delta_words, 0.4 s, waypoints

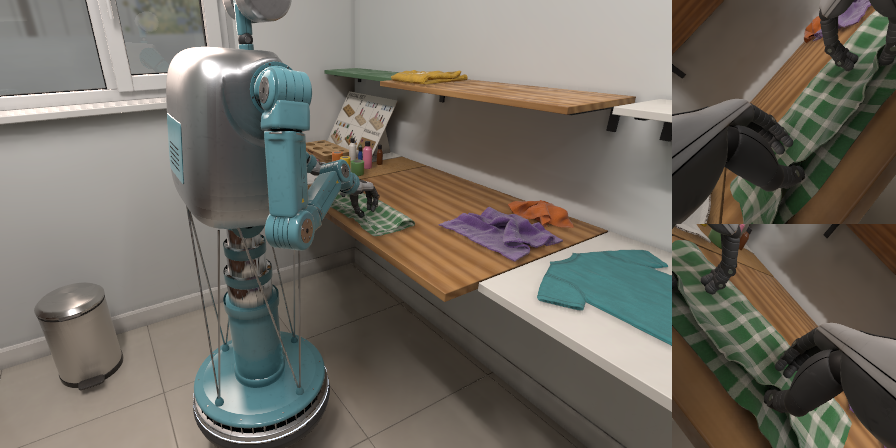R 84 523 1255, 17 97 17, 69 -24 68, 30, tips 15 25 124, 21 69 125, 4 69 126. L -9 522 1401, 23 97 6, -94 24 -25, 30, tips 15 -25 125, 21 -69 126, 4 -69 126. Base. Camera 1328, -1 41 91, 100 2 0

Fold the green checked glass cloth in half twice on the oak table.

R right 3 away 2 open 1t500500500i500500500m500500500 L right 3 away 2 close 1t500500500i500500500m500500500
